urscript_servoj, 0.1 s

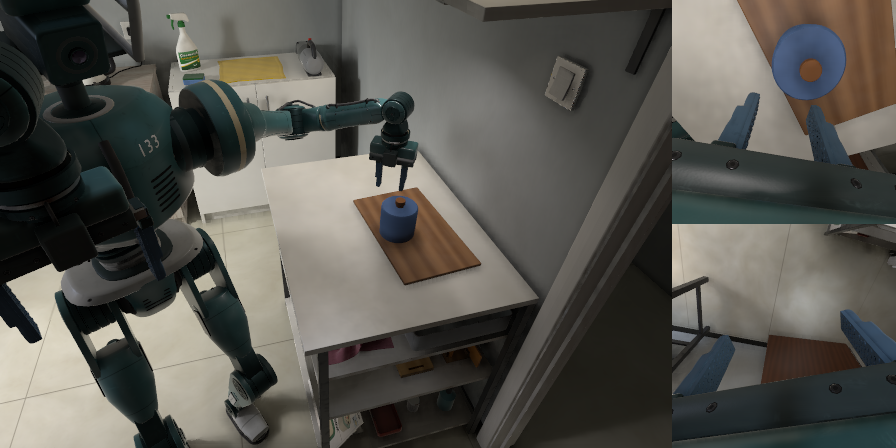R joints 116 26 -75 89 -64 115 -108, 404 -101 489, 0 0 -100, 0 100 0, 110. L joints -50 50 71 108 70 -110 -81, 174 599 194, 0 0 -100, 87 50 0, 50. Torso joints 415. Base. Camera 768 -99 812, -58 50 -64, 65 76 0
servoj([2.0281, 0.4616, -1.3082, 1.5617, -1.1229, 2.0113, -1.8840]) # right
rq_move(0) # right
servoj([-0.8645, 0.8813, 1.2356, 1.8844, 1.2137, -1.9190, -1.4138]) # left
rq_move(140) # left
set_torso([0.415])
set_base([0.000, 0.000, 0.0000])

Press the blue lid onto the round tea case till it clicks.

servoj([-0.8687, 0.8670, 1.2484, 1.9234, 1.2260, -1.9395, -1.3904]) # left
set_base([0.000, 0.000, 0.0002])
